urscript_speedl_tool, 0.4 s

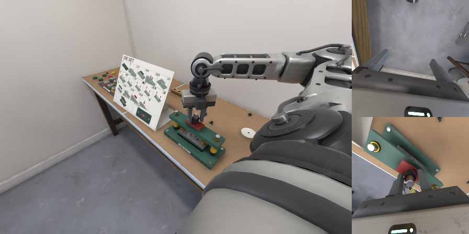R 78 341 392, 0 100 0, 99 0 11, 37. L -424 126 66, 0 100 0, -70 0 -72, 110. Base. Head -46 40. Camera 1269, 0 64 76, 100 0 0

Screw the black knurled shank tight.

speedl(in_tool([0.000, 0.000, 0.000, -0.01, 0.00, -2.10]), a=5) # right
rq_move(169) # right
speedl(in_tool([0.000, 0.000, 0.000, 0.00, 0.00, 0.00]), a=5) # left
rq_move(0) # left
set_base([0.000, 0.000, 0.000])
set_head([0.00, 0.00])
